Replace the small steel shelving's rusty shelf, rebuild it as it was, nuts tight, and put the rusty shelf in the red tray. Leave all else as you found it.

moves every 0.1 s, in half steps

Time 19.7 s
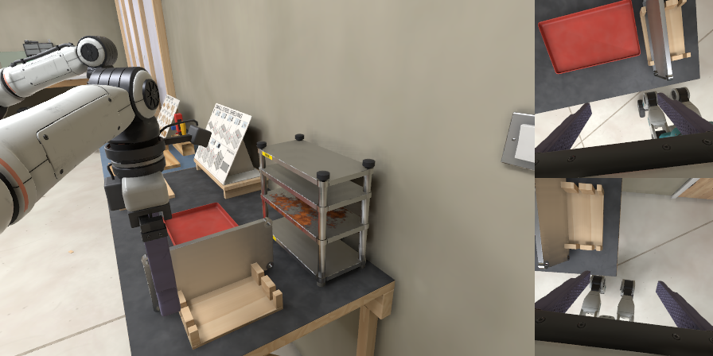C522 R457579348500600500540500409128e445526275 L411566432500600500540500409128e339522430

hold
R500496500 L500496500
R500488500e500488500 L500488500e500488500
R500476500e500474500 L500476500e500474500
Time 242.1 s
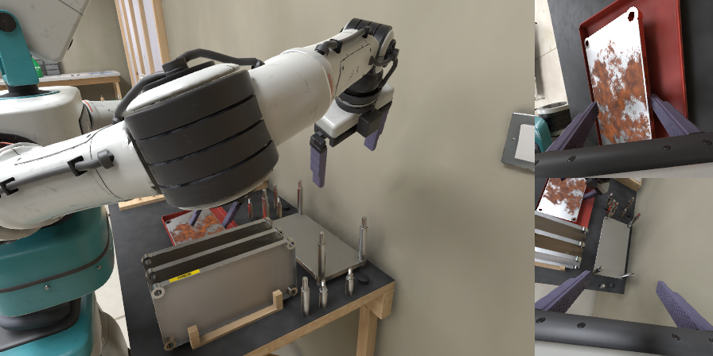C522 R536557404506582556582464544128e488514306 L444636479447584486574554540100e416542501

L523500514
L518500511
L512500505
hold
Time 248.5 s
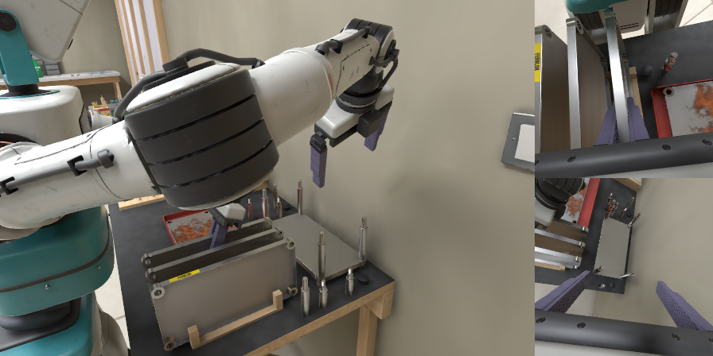C522 R536558404506582556582464544128e488514306 L457623412466590474453508588014e427558483

L502458499
L502448499
L502444499
L500452500e506472505
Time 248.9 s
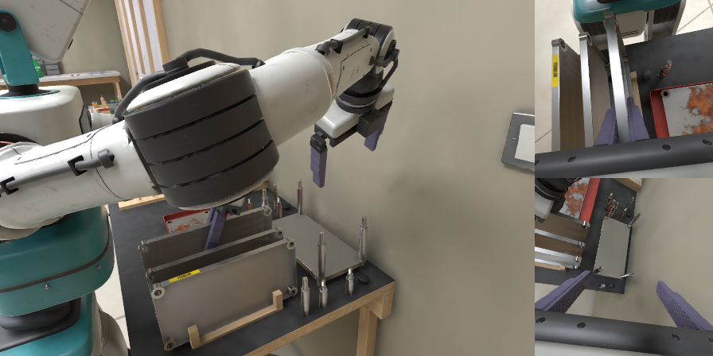C522 R536557404506582556582464544128e488514306 L457614412466590473453508588014e428554484

L500470500e503480503
Le502494499
hold
hold
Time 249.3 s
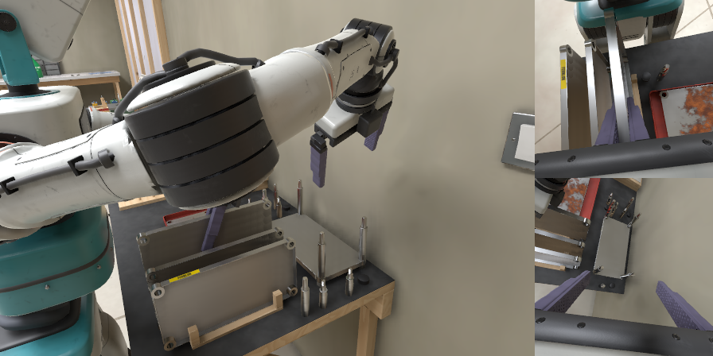C522 R536557404506582556582464544128e488514306 L457610412466590473453508588014e428552484

L500490500
L501478502
L504446505
L508416512
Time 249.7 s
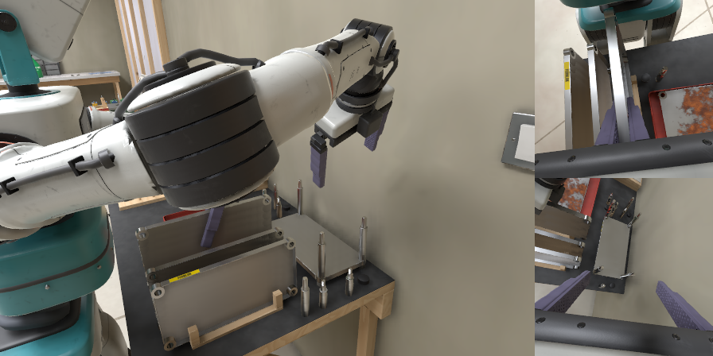C522 R536558404506582556582464544128e488514306 L457605412466590473453508588014e429549485

L513406523502494499500e500446513
L521412533500486500500e495450516
L526428538500476500500e484466524
L530446537500468500500e482474524
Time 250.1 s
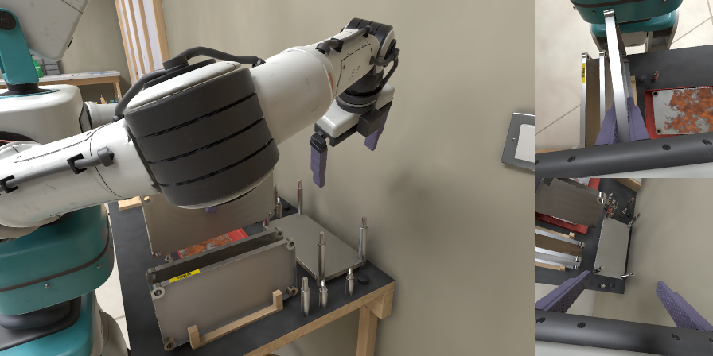C522 R536557404506582556582464544128e488513306 L461586418469590470444508582014e427540488

L532462536500464500500e482476524
L535468533500464500500
L537474532499464496500
L539480532496466493500
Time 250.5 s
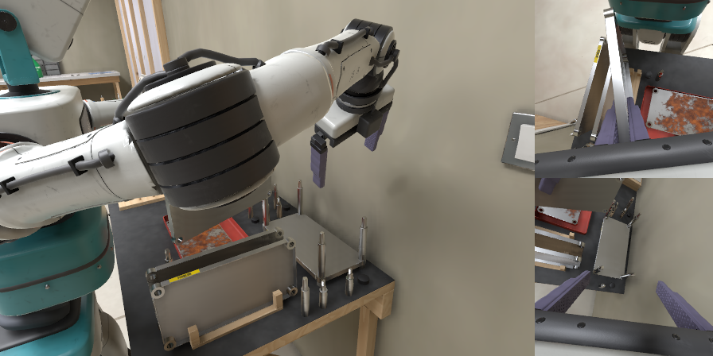C522 R536558404506582556582464544128e488514306 L469579426480590462423509563014e423536494

L538488528494468487500
L539490524490470482500
L538490522490472480500
L541492523489474478500
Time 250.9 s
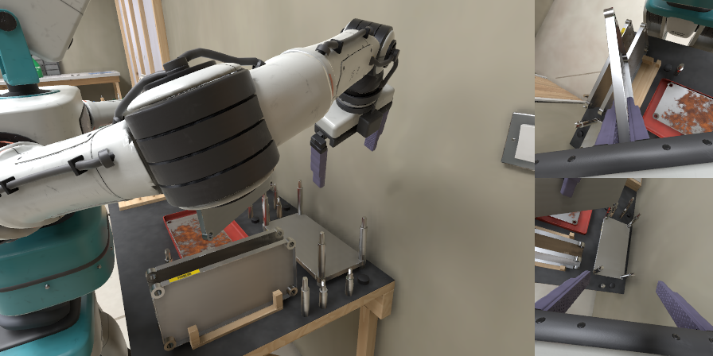C522 R536557404506582556582464544128e488514306 L478578432501588453412523542014e416538501

L541496523491474478500
L540498521493474477500e462510526
L540498521494474475500e462512525
L540498521494474475500e463512522
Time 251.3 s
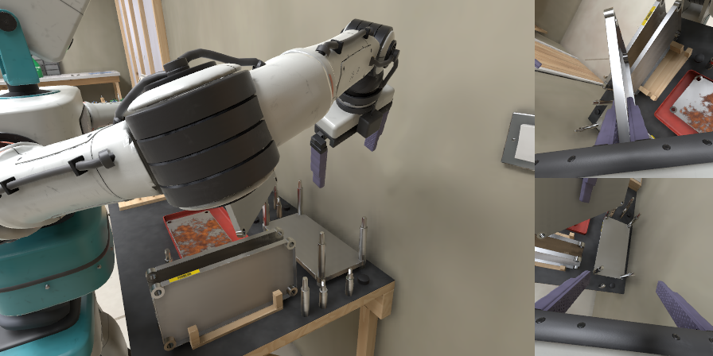C522 R536558404506582556582464544128e488514306 L487578436527583451412541521014e407542507

L540500521494474475500
L540502521498476473500
L540502521500476473500
L539504519500476473500
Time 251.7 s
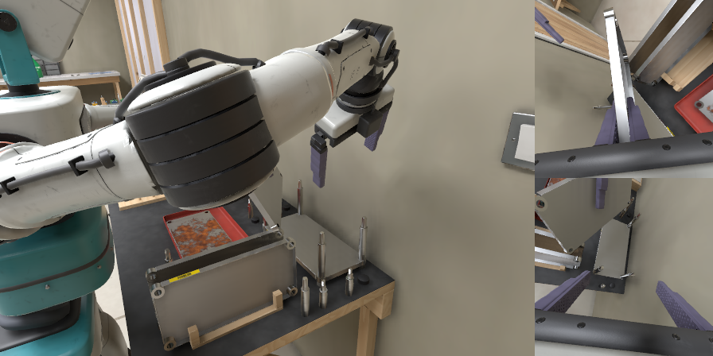C522 R536558404506582556582464544128e488514306 L497579441552573457420559503014e400546511

L539506519500476473500
L539506519502478472500
L539506519504478472500
L537508518506478471500
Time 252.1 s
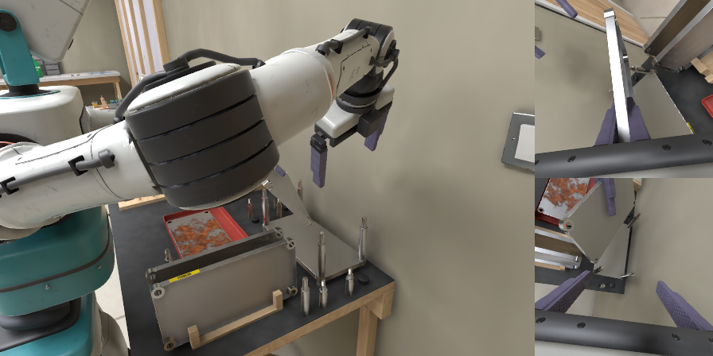C522 R536558404506582556582464544128e488514306 L506581445574560469435575490014e397551511

L536510516506478471500
L536512516508480470500
L536512516510480472500
L536512516510478472500
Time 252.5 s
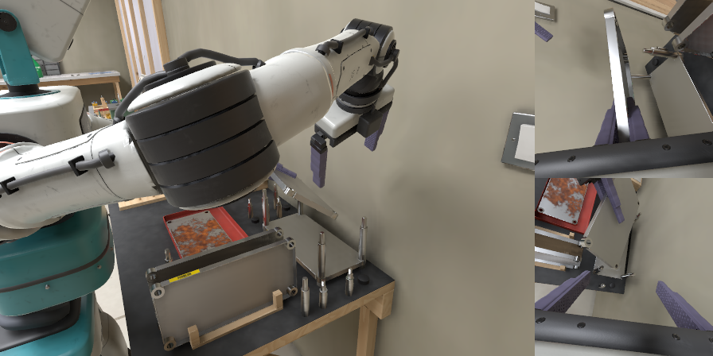C522 R536558404506582556582464544128e488514306 L514584449589543486455588485014e397564507

L534514515512480471500
L532518515514480471500
L531518513516484470500
L531522511518490469500
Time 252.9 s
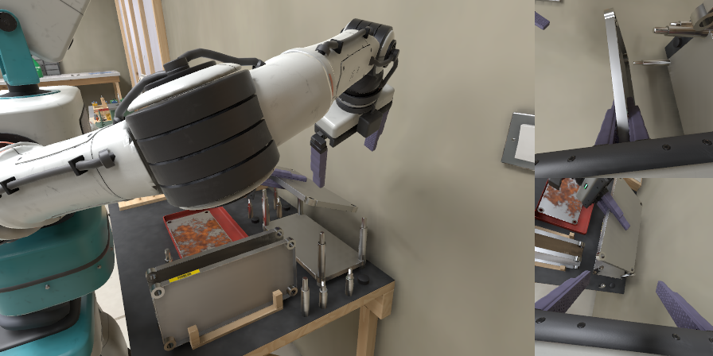C522 R536558404506582556582464544128e488514306 L522589452598522502478597488014e397580497

L530526509517496467500
L525530505517498467500e485560446
L516534503518498471500e487556443
L509536501517498474500e491542450
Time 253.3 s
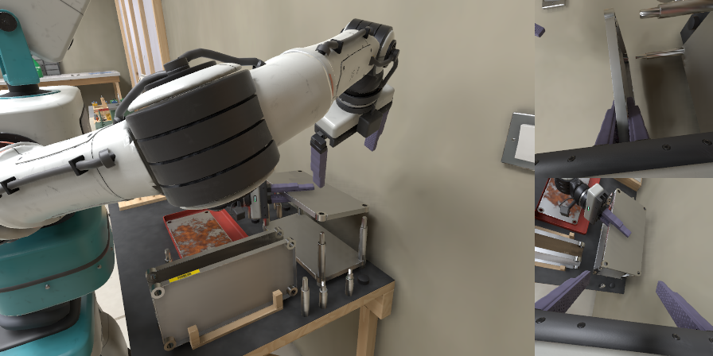C522 R536558404506582556582464544128e488514306 L528596453600497505503600500014e394594485

L504524499512498484500e497522471
L501506497
hold
hold
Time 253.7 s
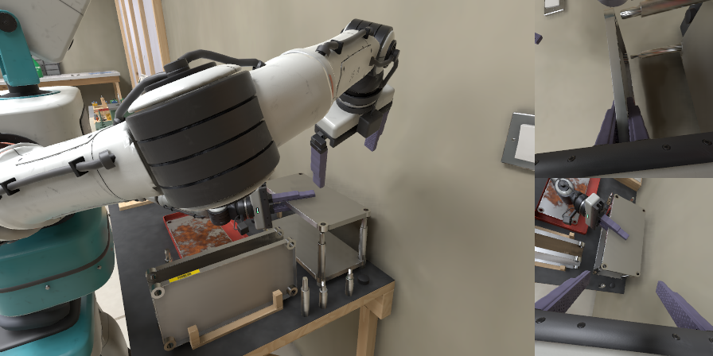C522 R536558404506582556582464544128e488514306 L528599453599490505509599505014e394597481

L498500501
L496506499501500497500
L496510499
L497512499501500497500
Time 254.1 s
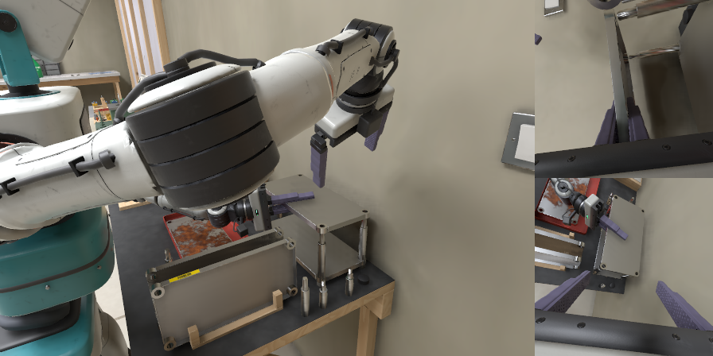C522 R536558404506582556582464544128e488514306 L528601453599490505510599505014e393597481

L500512500
L500512500
hold
hold
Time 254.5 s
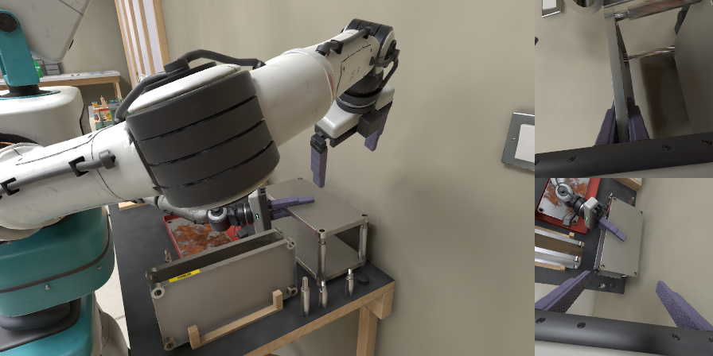C522 R536558404506582556582464544128e488514306 L528604453599489505510599505014e393598480

hold
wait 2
L500494500
hold
hold
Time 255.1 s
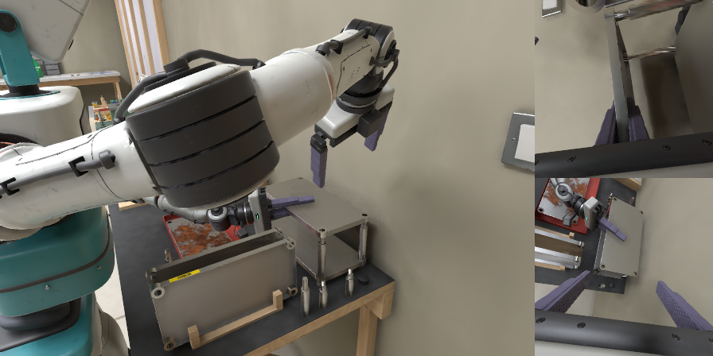C522 R536558404506582556582464544128e488514306 L528603453599489505510599505014e393598480

hold
L499506498
L499518498
L499522498
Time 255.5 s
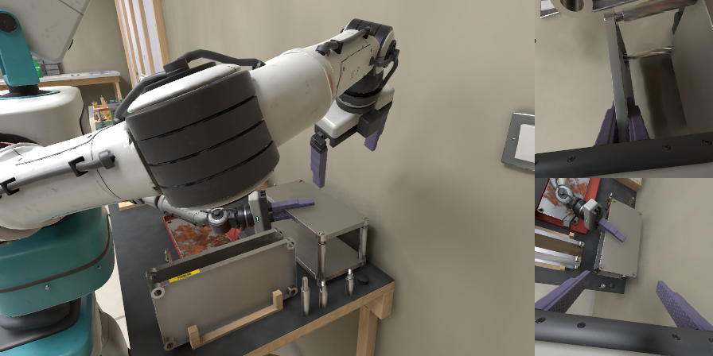C522 R536558404506582556582464544128e488514306 L528606453599489505511599505014e393598479

L498516501
L498508501
hold
hold
L500498500502500499528
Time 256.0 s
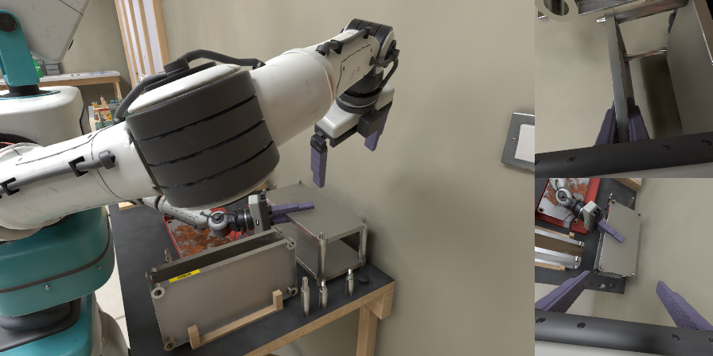C522 R536558404506582556582464544128e488514306 L528609453599489505510599505014e393598479

hold
hold
hold
hold
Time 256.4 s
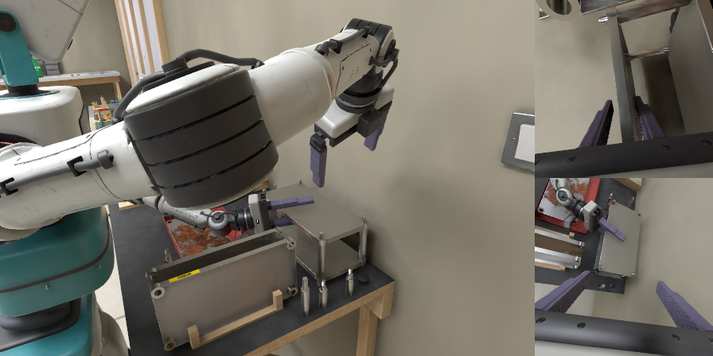C522 R536557404506582556582464544128e488514306 L528608453599489505511599506042e394598479

hold
R496502501500500500491 L497502497
R473512506496500501500 L488504481499508503500
R447526510492502502476 L477504461497518505500
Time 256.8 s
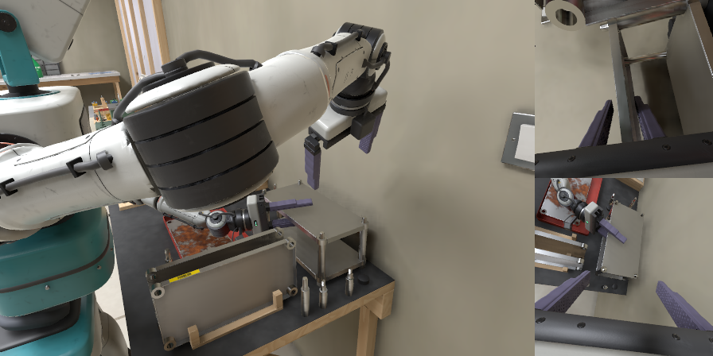C522 R532560405506583555583465544128e488514306 L526609450600490501510599505042e393598479

R423538516488502502500 L469506447498526507500
R409546518486502502461e496486501 L464506438497530509500
R405548519484502503500e497478511 L461506435497532509500
R403550520484502503483 L461504437499530509500
